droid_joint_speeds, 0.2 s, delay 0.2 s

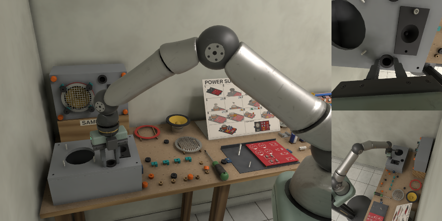R joints -2 51 -2 78 2 52 46, 662 10 132, 0 0 -100, -72 -69 0, 34. Torso joints 566. Base. Camera 295 597 670, 26 -85 -45, -95 -31 4

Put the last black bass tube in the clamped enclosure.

[-0.01, -0.12, -0.01, 0.05, -0.01, 0.03, 0.00, 0.58, 0.001, 0.000, 0.000, 0.00]
